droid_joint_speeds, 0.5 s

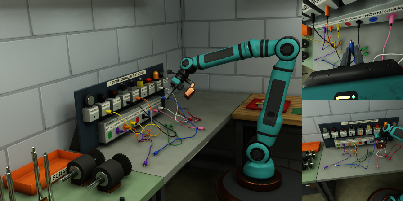R joints -17 -17 122 32 47 158, 539 233 186, 36 52 -78, 45 -83 -34, 13. Camera -695 1761 668, 64 -72 -25, -75 -65 -5

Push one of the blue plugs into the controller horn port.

[0.02, 0.32, 0.05, -0.03, -0.40, 0.26, 1.00]
